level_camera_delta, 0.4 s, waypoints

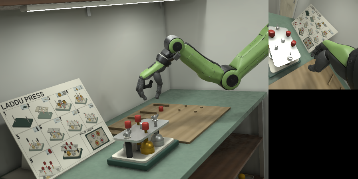R 32 341 1457, -3 100 0, -100 -3 -5, 32, tips 15 23 124, 23 70 125, 6 70 125, -10 40 66. Base. Camera 521, -2 21 98, 100 10 0

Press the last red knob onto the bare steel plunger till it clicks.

R521503649500558498499t500500500i500500500m500499500r500500499
